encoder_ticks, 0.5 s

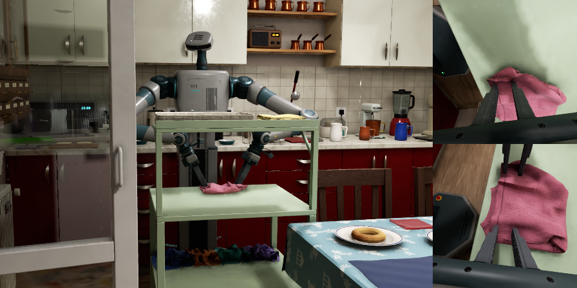R joints 58 40 -86 111 -110 58 -21, 498 -62 824, -1 45 -89, 100 1 0, 30. L joints 58 45 -86 113 73 -56 154, 496 108 823, 0 -45 -89, 100 0 0, 30. Torso joints 778. Base. Camera 2793 -467 1301, -97 20 -12, 20 98 1
2705,2500,1074,3316,802,2711,1806,30,2706,2565,1068,3328,2879,1409,3805,30,778,0,0,2048

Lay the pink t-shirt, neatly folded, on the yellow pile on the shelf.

2703,2499,1073,3314,801,2710,1805,15,2706,2563,1068,3323,2886,1407,3801,19,778,0,0,2048
